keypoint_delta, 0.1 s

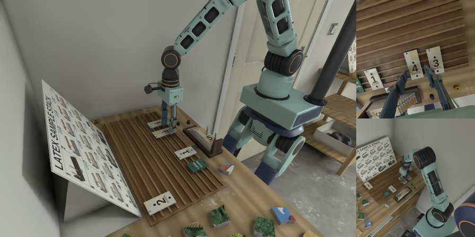R -9 482 686, 0 100 0, -52 0 86, 55. Base. Camera 533, 4 55 84, 100 -7 0

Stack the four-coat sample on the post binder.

R499511499499500501499500501 B500500500
